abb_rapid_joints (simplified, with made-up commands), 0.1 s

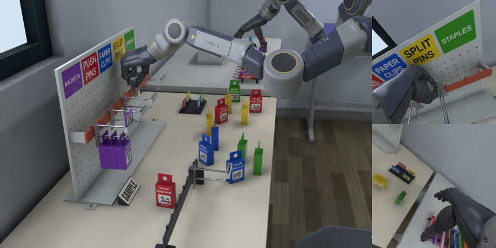R joints 66 46 -50 114 42 -98 10, 461 -324 983, 0 0 -100, 100 0 0, 96, tips 15 -12 123, 21 106 124, 4 106 125, -13 107 122, -28 104 102. L joints 26 73 -59 53 45 -51 29, 764 195 1003, 27 -19 -94, -96 -8 -26, 1, tips 16 -34 125, 16 -56 126, 7 -45 63, -10 -43 56, -22 -41 51. Torso joints 569. Base. Camera 335 1330 1388, 21 -89 -40, -98 -22 -3
T_ROB_R: MoveAbsJ [65.6,45.8,-49.9,113.7,41.8,-98.4,10.3], v10, fine, tool0;
T_ROB_R: g_MoveTo 96.0;
T_ROB_R: Set_thumb [15.0,-12.0,123.1];
T_ROB_R: Set_index [21.1,105.6,124.2];
T_ROB_R: Set_middle [3.9,106.3,125.3];
T_ROB_R: Set_ring [-12.5,106.7,121.6];
T_ROB_R: Set_little [-28.2,104.3,102.2];
T_ROB_L: MoveAbsJ [25.9,72.7,-58.6,53.2,45.1,-50.7,29.3], v10, fine, tool0;
T_ROB_L: g_MoveTo 1.5;
T_ROB_L: Set_thumb [16.1,-33.8,124.6];
T_ROB_L: Set_index [16.2,-55.7,125.6];
T_ROB_L: Set_middle [6.7,-44.7,63.1];
T_ROB_L: Set_ring [-10.2,-42.8,56.1];
T_ROB_L: Set_little [-21.9,-41.4,51.0];
Set_torso [569.2];
Set_base [0.0,0.0,0.0];

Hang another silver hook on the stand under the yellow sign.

T_ROB_R: MoveAbsJ [65.5,45.8,-49.9,113.5,41.8,-98.3,10.3], v10, fine, tool0;
T_ROB_L: MoveAbsJ [26.1,71.4,-59.0,53.6,43.9,-49.1,29.7], v60, fine, tool0;
T_ROB_L: g_MoveTo 0.0;
T_ROB_L: Set_thumb [19.3,-51.3,118.7];
T_ROB_L: Set_index [19.0,-40.1,119.7];
T_ROB_L: Set_middle [6.7,-44.8,63.5];
T_ROB_L: Set_ring [-10.6,-42.4,55.7];
T_ROB_L: Set_little [-21.5,-41.4,51.0];
Set_base [0.1,0.0,0.0];
